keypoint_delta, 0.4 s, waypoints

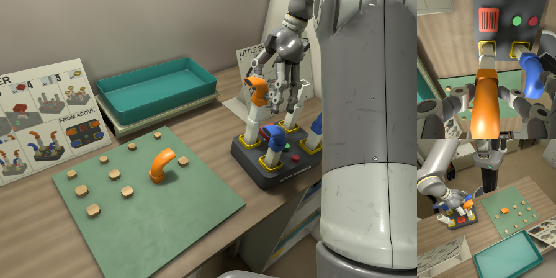R 194 421 675, -24 96 -13, 48 0 -88, 31, tips 0 -28 175, 30 94 176, 0 26 177, -30 94 176. Camera 706, 5 69 73, 100 -8 0

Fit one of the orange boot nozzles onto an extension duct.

R500509500507499486493499512t500511497i500500500m500482494r500500500
